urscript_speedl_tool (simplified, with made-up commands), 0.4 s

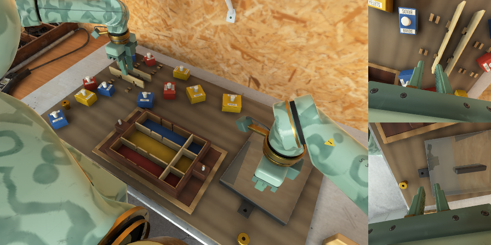R 179 484 223, 1 100 0, 54 0 84, 20. L -210 533 687, 0 100 0, 44 0 90, 24. Base. Camera 639, 0 78 63, 100 0 0

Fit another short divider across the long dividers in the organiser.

right: speedl(in_tool([0.000, 0.000, 0.000, 0.00, 0.00, 0.00]), a=5)
right: rq_move(208)
left: speedl(in_tool([0.089, 0.060, 0.067, 0.02, -0.01, 0.21]), a=5)
left: rq_move(200)
set_base([0.000, 0.000, 0.000])
